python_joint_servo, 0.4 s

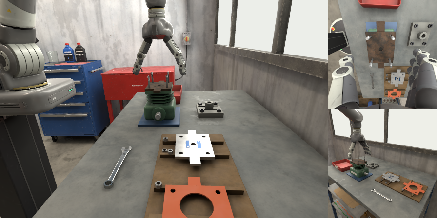R joints 21 17 29 102 -30 74 -3, 566 30 205, 0 -1 -100, 99 -11 0, 152, tips 0 -93 176, 30 91 178, 0 90 178, -30 90 178. Torso joints 741. Camera 608 -696 308, -4 94 -35, 100 3 -5
arm.servo_j([0.367, 0.300, 0.510, 1.785, -0.532, 1.297, -0.047])
arm.gripper.move(0.152)
arm.move_thumb(0.000, -0.093, 0.176)
arm.move_index(0.030, 0.091, 0.178)
arm.move_middle(0.000, 0.090, 0.178)
arm.move_ring(-0.030, 0.090, 0.178)
torso.move(0.741)

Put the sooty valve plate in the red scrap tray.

arm.servo_j([0.352, 0.303, 0.525, 1.798, -0.525, 1.279, -0.061])
arm.move_thumb(0.000, -0.092, 0.175)
arm.move_index(0.030, 0.090, 0.178)
arm.move_middle(0.000, 0.089, 0.178)
arm.move_ring(-0.030, 0.090, 0.179)
